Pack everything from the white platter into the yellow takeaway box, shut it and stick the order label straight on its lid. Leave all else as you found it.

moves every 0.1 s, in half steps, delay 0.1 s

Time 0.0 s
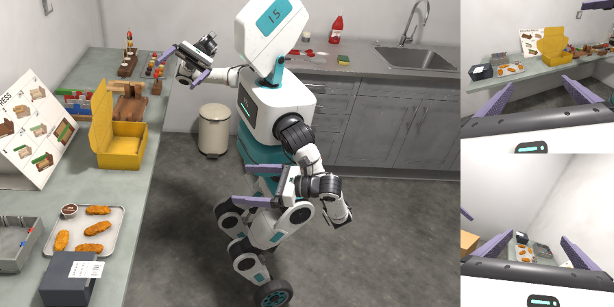C536 R464628530464507407413460531128e464676641 L522681460410529532530489595128e612721473

hold
B500500503
B500500511
B500500522
B500500533
R501500498 B500500542
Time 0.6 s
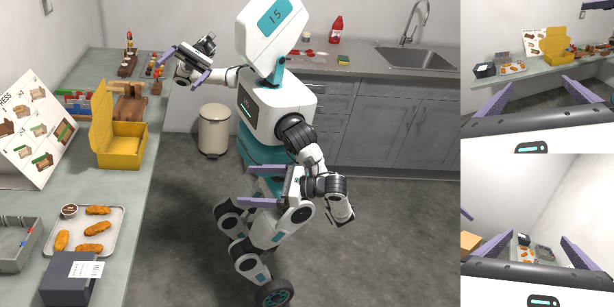C536 R466628526468507405412460527128e461676637 L527681458408529528526489596128e615721475

L503500499 B500500551
B500500559
B500500567
B500500572
R501500498 B500500575
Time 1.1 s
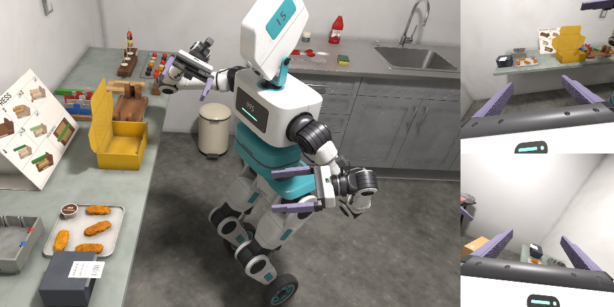C536 R475628505490507401408460507128e447676615 L550681452405529507504489599128e631721487

B500500577
B500500579
B500500578
B500500576
L500500500 B500500572
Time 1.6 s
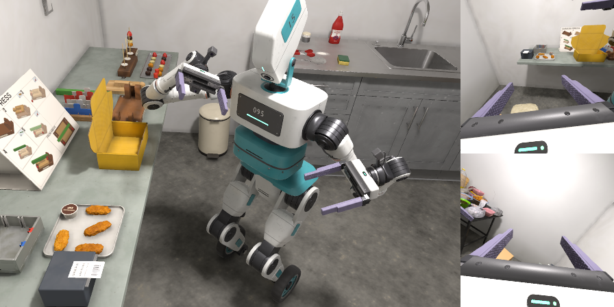C536 R494628481519507402411460480128e435676578 L581681453407529479475489596128e648721510

B500500567
B500500560
R498500501 B500500552
B500500543
B500500533
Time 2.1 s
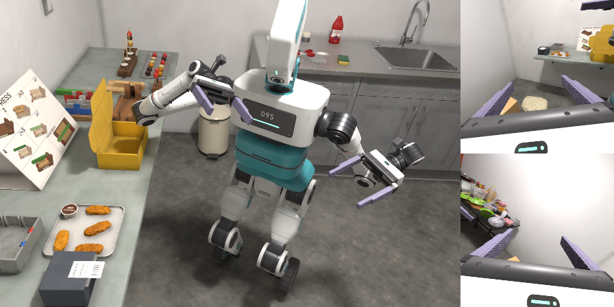C536 R513628467541507409418460460128e434676546 L605681460414529458454489588128e657721532

L498500499 B500500523
R498500501 B500500512
B504500503
L498500500 B516500499
B532500499
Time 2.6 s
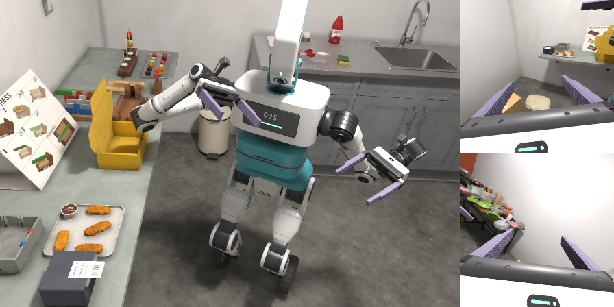C536 R518628464546507412420460455128e435676536 L610681461417529453449489585128e659721538

B545500500
B551500500
B547500500
B536500500
R501498504 B520500500
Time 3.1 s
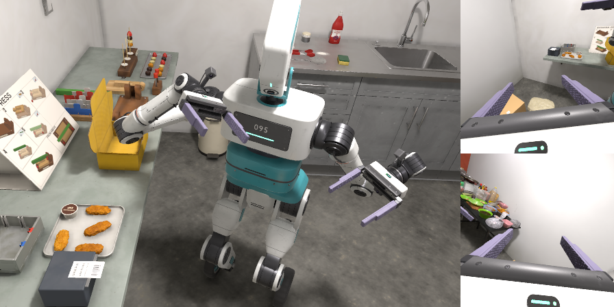C536 R508628441546507412420460455128e426676516 L599681439416529453449489585128e649721518

B506500498
B498500492
B497500484
B499500475
B501500467
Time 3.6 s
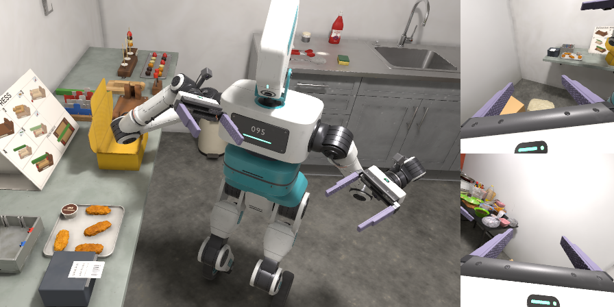C536 R504628441543507410419460458128e423676515 L595681435415529456452489587128e647721511

R498500501 L498500499 B501500459
B500500452
B500500445
B500500439
B500500433
